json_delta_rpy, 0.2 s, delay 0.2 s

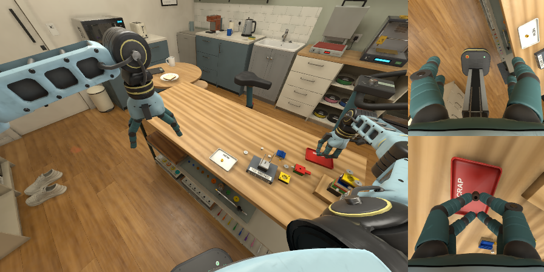R 316 -729 53, 1 1 -100, -78 63 0, 8, tips 18 -12 131, 19 12 131, -19 10 130, -19 -8 130. L 457 -2 312, 0 0 -100, 0 -100 0, 112, tips 19 66 131, 19 -66 131, -19 -66 131, -19 66 131. Base. Camera 129 -32 607, 66 -25 -71, -35 -94 0

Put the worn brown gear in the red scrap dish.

{"right": {"position": {"x": 0.3, "y": 0.1, "z": -5.1}, "grip": 0.00, "ring": {"ring_x": 0.0, "ring_y": 1.1, "ring_z": 0.0}}, "left": {"position": {"x": 0.0, "y": 0.3, "z": 0.0}}}
